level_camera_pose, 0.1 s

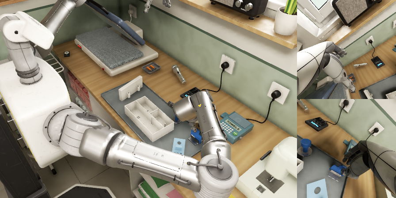R 217 846 755, 4 100 3, 80 -5 60, 20, tips 16 33 134, 25 69 136, 6 69 136, -10 43 71. L 37 435 1098, 0 100 0, -78 0 -62, 104, tips 9 10 133, 25 -112 135, 6 -113 135, -11 -113 131. Camera 938, 0 66 75, 100 1 0
R554712439504600503580495560020t500500500i500500500m500500500r500500500 L509609525500600500422500438104t500500500i500500500m500500500r500500500

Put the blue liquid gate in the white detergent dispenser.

R554714439504600503580495559010t501505500i500495500m500494500 L509609524500600500422500438104
